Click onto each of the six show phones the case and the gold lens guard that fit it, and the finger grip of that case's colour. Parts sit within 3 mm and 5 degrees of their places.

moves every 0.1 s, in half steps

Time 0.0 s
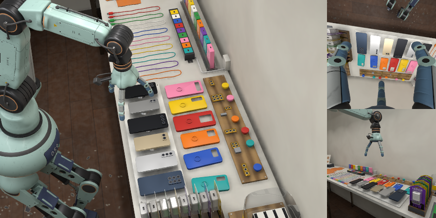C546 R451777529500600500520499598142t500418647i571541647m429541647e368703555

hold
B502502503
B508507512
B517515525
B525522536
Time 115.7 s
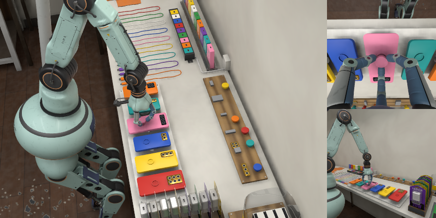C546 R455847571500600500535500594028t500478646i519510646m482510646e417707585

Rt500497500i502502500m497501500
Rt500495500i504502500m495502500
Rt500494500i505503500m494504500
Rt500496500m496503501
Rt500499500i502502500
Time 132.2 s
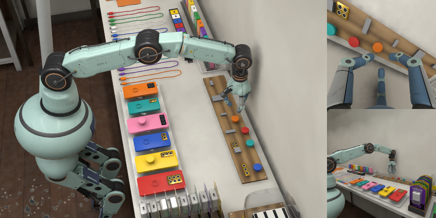C546 R553844583499600500483500599040t500472647i525514646m475514646e468766587

R508506502500500498500
hold
hold
R500500500
hold
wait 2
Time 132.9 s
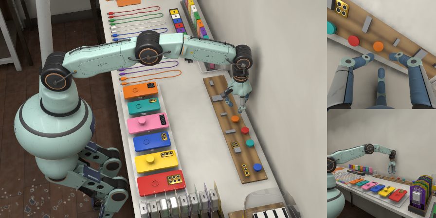C546 R554845583500600500483500599040t500472647i525514646m475514646e468767587

B500498500
B500494500
B500489500
B500485500
B500481500
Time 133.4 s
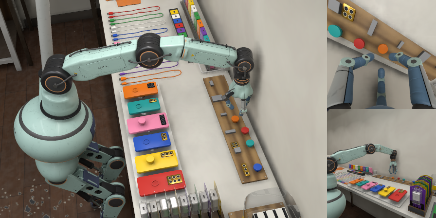C546 R555845578500600500483500599040t500472647i525514646m475514646e469767583

B500477500
B500474500
B500472500
B500469501
B500466501
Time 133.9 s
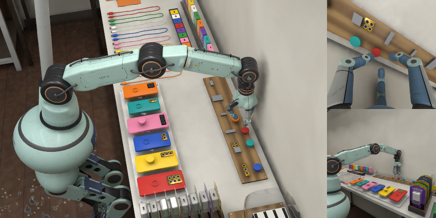C546 R557845563500600500483500599040t500472647i525514646m475514646e471767569

B500465500
B500464500
B500462500
B500462501
B500463501
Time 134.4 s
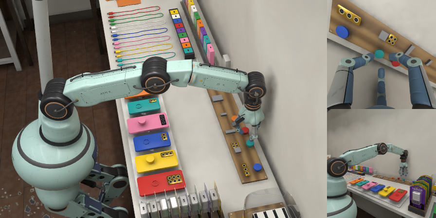C546 R561845543500600500483500599040t500472647i525514646m475514646e475767549

B500463500
B499464500
B500467500
B500469500
B500471500
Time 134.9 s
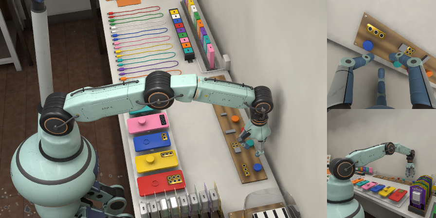C546 R564845525500600500483500599040t500472647i525514646m475514646e478767530

B500474501
B500477501
B500481500
B500485500
B500489500
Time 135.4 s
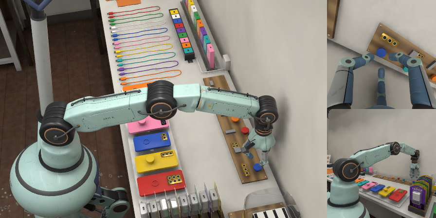C546 R566845514500600500483500599040t500472647i525514646m475514646e480767518

B500493500
hold
hold
hold
R500510502
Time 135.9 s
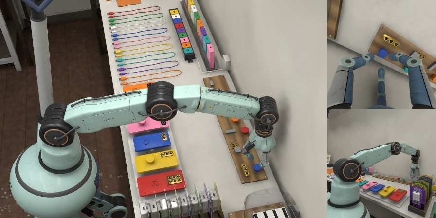C546 R566845513500600500483500599040t500472647i525514646m475514646e480767517

R500520502
R498520502
R498516504500500498500
R500510502
R500506500
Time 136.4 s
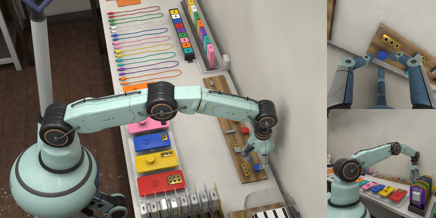C546 R566849514500600500483500599040t500472647i525514646m475514646e480768517

hold
hold
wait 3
R502514502
R502528506
R500532504
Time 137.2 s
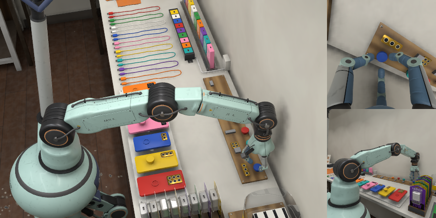C546 R566853514500600500483500599040t500472647i525514646m475514646e481769517

R500528502500502500500t500503500i497499501m503499501
R500520500t500504499i496498499m504498499
R500514500t500502500i498499500m502499500
R500508500
hold
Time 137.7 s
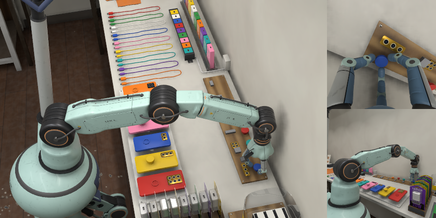C546 R566858515500600500484500599035t500475647i522513646m478513646e481772517

hold
Rt500505500i491495500m509495500
hold
Rt500505500i495497500m504498500
Rt500503499i497498498m503499498
Rt500506497i492496496m507496496
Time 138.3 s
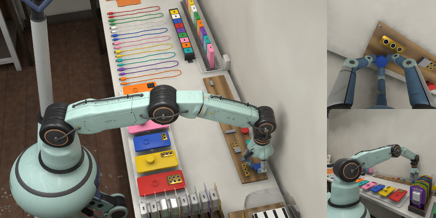C546 R566858515500600500484500599028t500478647i519511647m481511647e481772517

Rt500508496i490494494m510494495
R500494500
R498482500
R486466504i491495496
R464456509
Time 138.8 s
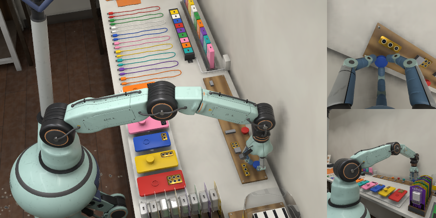C546 R564853515500600500484500599026t500478647i518510646m482510647e480767518

R441456518
R419466523
R405474527500502502500
R401480529
R401484529500502502500
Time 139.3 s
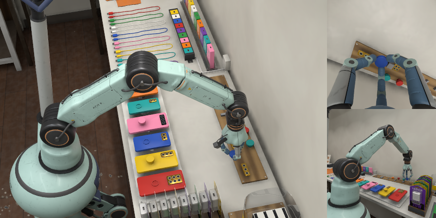C546 R540844522501600500485500599026t500478647i518511646m482510647e466739521

R401484527500502502500
R401486527500502502500
R401488529500502502500
R401490529
R401492529500502502500
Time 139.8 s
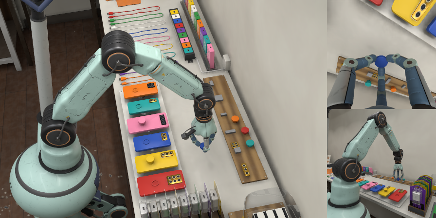C546 R513841530501600499487501599026t500478647i518511646m482510647e449720525

R401494529
R401496529502502502500
R401498529
R403498529500502502500
R401500529500502502500
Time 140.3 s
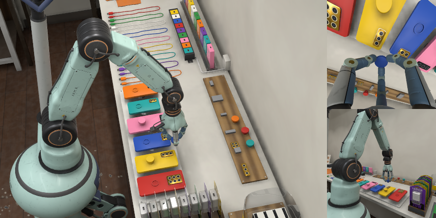C546 R486840539501600500489500599026t500478647i518511646m482510647e433710527

R401504527500502502500
R405508527500502502500
R411510527
R427512522i492494496
R450514514
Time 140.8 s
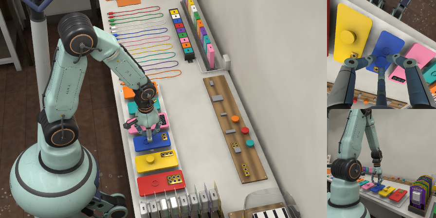C546 R462842546501600500490500599026t500478647i518510646m482510647e421705527

R474512507
R490508504
R498504502
hold
hold
hold
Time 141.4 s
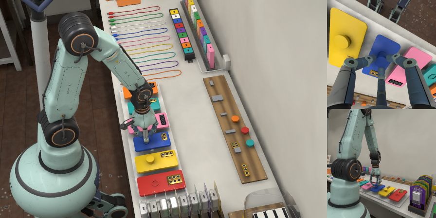C546 R460844546500600500490500599026t500478647i518510646m482510647e421705528

hold
hold
R500508502
R498514502
R498514502
R500512500
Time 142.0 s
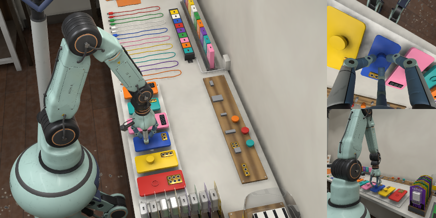C546 R460846547500600500490500599026t500478647i518510646m482510647e424706529

R500510500
R500506500
hold
R500500500t500505498i493496497m507496497
Rt500502499i498499499m502499499
Rt500499500i501501500m499500500
Rt500497500i503502500m497502500
Rt500495500i504502500m496502500
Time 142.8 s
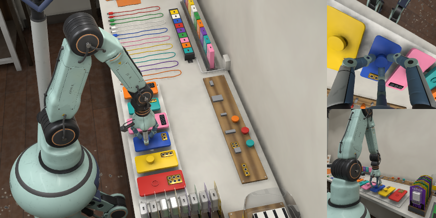C546 R460847547500600500490500599032t500475647i521511647m480512647e425706529

Rt500493500i506503500m493504500
Rt500496500i504503500m495503500
Rt500499500
hold
R500496500
R500490500
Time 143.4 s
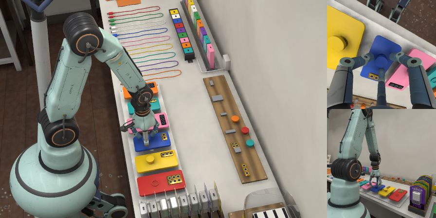C546 R460847547500600500490500599042t500471647i525515647m475515647e424706529

R500482500
R500478502
R498484514
R497494526
R499500532
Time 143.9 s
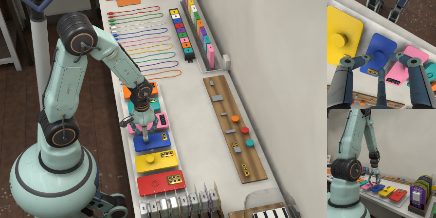C546 R459843549500600500490500599042t500471647i525515647m475515647e421705529

R499504528
R499510518
R498516506
R500518500
R500524500
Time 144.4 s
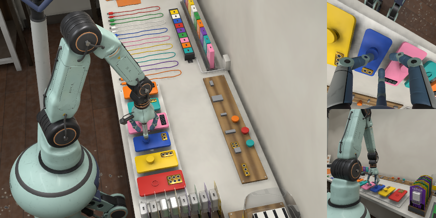C546 R459845553500600499490501599042t500472645i525515647m475515647e423706531

R500528502
R500530504t500498502
R500530506t500496504
R500530506
Rt500495505
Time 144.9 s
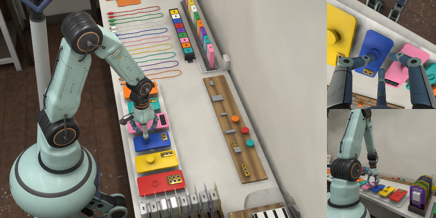C546 R459846553501600496490504599040t500474643i525515647m475515647e424706532

R500530508508500502500t500494506
Rt500493506
Rt500492506
R500528506t500489506i502501500m498501500
R500512506t500487506
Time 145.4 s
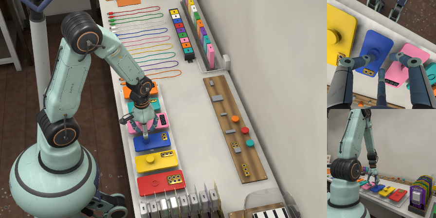C546 R459845553501600496491504599041t500474645i526515647m474515647e424706532

R506494506t500486506
R526476501508498502500t500487504
R550462494506496500500t500495501i499499500m501499500
R578468491504494500500t500506497
R598484491502492500500t500508497
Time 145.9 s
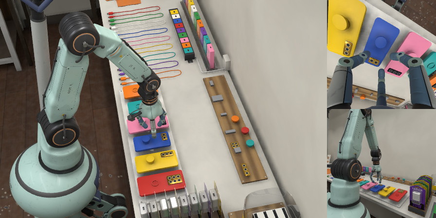C546 R470839552500600500488500599049t500463650i526515647m474515647e423706529

R608494490500492500500t500506497
R608496490500492500500t500503499
R606498490500492500500
R608502488500492498500
R608506490500492498500
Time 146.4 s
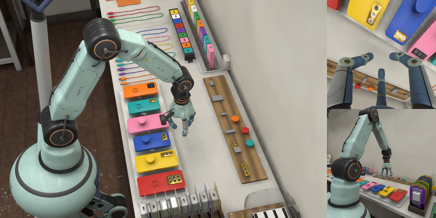C546 R499838549499600500480500598044t500470647i526515647m474515647e440714531

R608506490500492498500
R608508490500492498500
R608512490500492498500
R606514490500492498500
R606516490498492498500
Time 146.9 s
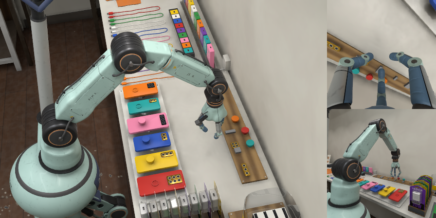C546 R529841547499600500472499596044t500470647i526515647m474515647e458729532

R606520490500494498500
R606522490500494498500t500501500i499500500m501500500
R600524491500494498500
R590526493500496498500t500500499i500501500m500501500
R566524494i501500500m499500500
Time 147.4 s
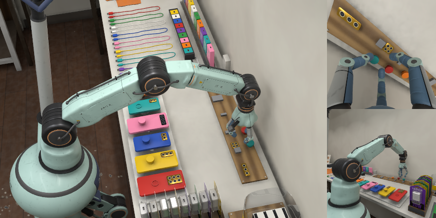C546 R556847544499600500467500594043t500471647i525515647m475515647e475756532

R542520497t500499500
R520512499
R506508500
hold
hold
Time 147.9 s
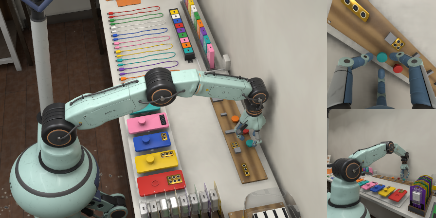C546 R562850543500600500467500594045t500470647i526515647m474515647e478765531

hold
hold
hold
R502506504
R502512506500498500500
R502518506
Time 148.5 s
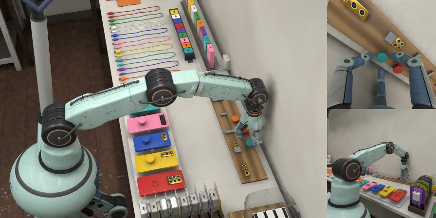C546 R562852544500600500466500594045t500470647i526515647m474515647e479766532

R504520506
R502522504
R500522502t500501500i499500500m501500500
R500518500t500504499i495497499m505497499
R500514500t500503500i497499500m503499500
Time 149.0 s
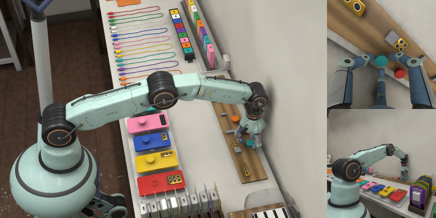C546 R562857545500600500466500594040t500472646i524513646m476514646e480770532

Rt500503499i496498499m504498499
Rt500499500i500501500m499500500
Rt500505500i496497500m504497500
Rt500510501i491495501m509495501
Rt500511500
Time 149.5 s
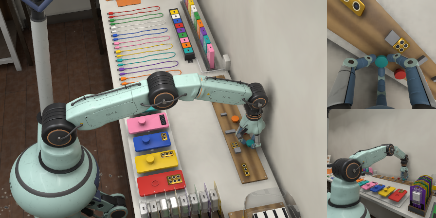C546 R562858545500600500466500594028t500478647i519511648m481511647e480770532

Rt500502499i496498498m503498498
Rt500504497i492495495m507496495
Rt500505496i491494494m509495494
R500498500t500506497m508496496
R500486500i492496496
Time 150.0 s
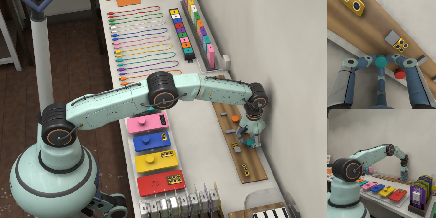C546 R562857545500600500466500594027t500478646i518510646m482510646e480770532

R494474502
R476462511
R455456522500502500500
R431462532500504500500
R415472539500506500500
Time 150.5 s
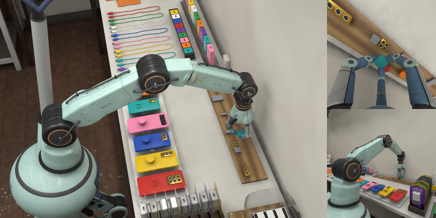C546 R551848550500600500468500595027t500478646i518511646m482510646e473753534

R407478541500508500500
R405482543500506500500
R405486543500506502500i493495496m507496497
R405486543500506502500
R405488543500506502500
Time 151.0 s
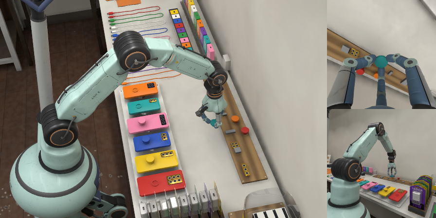C546 R525843562501600500474500597027t500478646i518510646m482510646e458731538

R403488543500508502500
R405490543500506502500
R407492543500506502500
R405494543500506502500
R405494543500506502500
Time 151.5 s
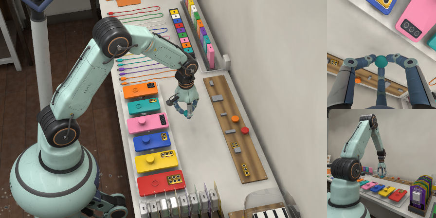C546 R499840574501600500480500598027t500478646i518510646m482510646e444719542

R405496543500506502500
R405498543500508502500
R407500543500508500500
R407500543500506500500
R405502543502506502500
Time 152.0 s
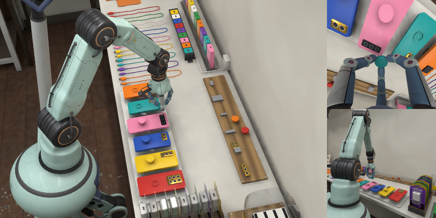C546 R473840586501600499487501599027t500478646i518510646m482510646e432713544

R407504543502506502500
R411508541
R419512539500502502500
R441514528
R464514515
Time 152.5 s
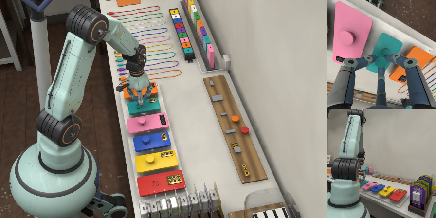C546 R452843596501600499490501599027t500478646i518510646m482510646e425711549

R484510507
R494506502
hold
hold
R502500500
Ri494495497
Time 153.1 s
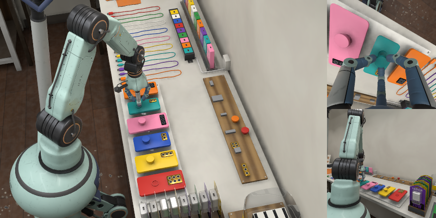C546 R451844597500600500490500599027t500478646i518510646m482510646e425712550

hold
hold
R496508500
R492514502
R494514502
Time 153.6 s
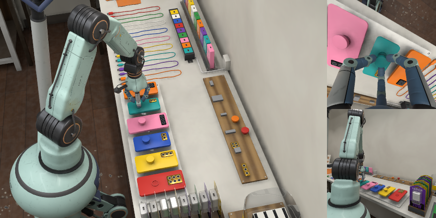C546 R450846597500600500490500599027t500478646i519510646m482510646e426712551

R500512502
R502510500
R500508500
R500502500
Rt500505498i494497498m504496498
